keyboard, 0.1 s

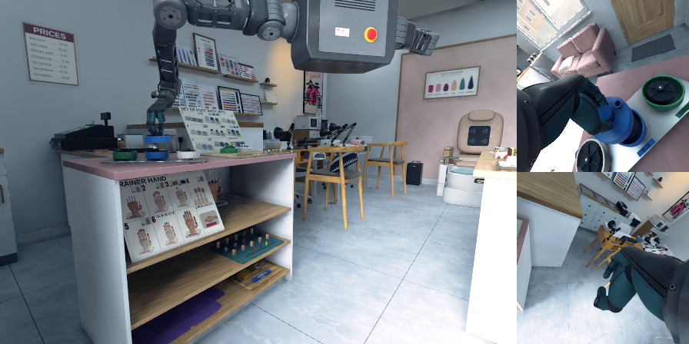R 476 -344 1614, 0 100 1, -24 -1 97, 11, tips 17 29 107, 17 65 108, 7 44 74, -10 40 66. L -401 -4 1060, 0 100 0, 17 0 99, 28, tips 15 -23 124, 23 -67 126, 5 -67 125, -10 -43 56. Base. Camera 916, 0 15 99, 100 0 0

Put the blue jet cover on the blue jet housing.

L> a2 f2 w2 x15
